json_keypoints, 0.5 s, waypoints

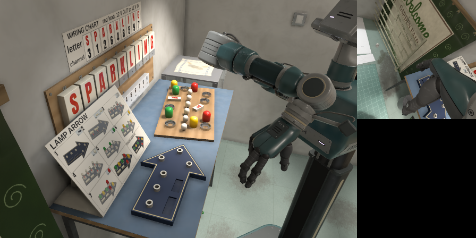R 409 121 299, 0 0 -100, 100 0 0, 96, tips 15 -12 123, 23 106 124, 6 106 125, -10 40 68, -21 39 60. Base. Camera 809 443 758, -37 -75 -55, -90 43 3
{"arm": {"points": [409.0, 120.5, 418.5, 350.8, 120.8, 298.7, 466.8, 120.7, 298.4], "thumb": [15.1, -12.3, 123.0], "index": [23.2, 105.5, 124.3], "middle": [6.1, 106.3, 125.3], "ring": [-9.8, 40.1, 67.7], "little": [-21.2, 39.4, 60.3]}, "base": [0.0, 0.0, 0.000]}

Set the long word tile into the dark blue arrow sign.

{"arm": {"points": [430.4, 66.2, 383.8, 337.9, 114.3, 300.7, 442.0, 93.7, 253.9], "thumb": [14.9, -12.0, 123.1], "index": [22.6, 105.6, 124.2], "middle": [6.2, 106.3, 125.3], "ring": [-9.8, 40.5, 66.3], "little": [-21.0, 39.4, 60.4]}, "base": [-0.1, -0.2, 0.000]}
